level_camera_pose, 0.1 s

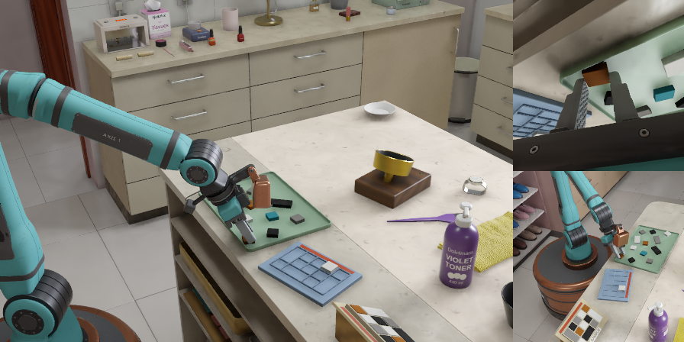R -43 823 1235, 43 90 8, -19 0 98, 26. Camera 849, -1 47 88, 100 3 0
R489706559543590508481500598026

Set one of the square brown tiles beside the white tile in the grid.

R489706559543590508481500598018
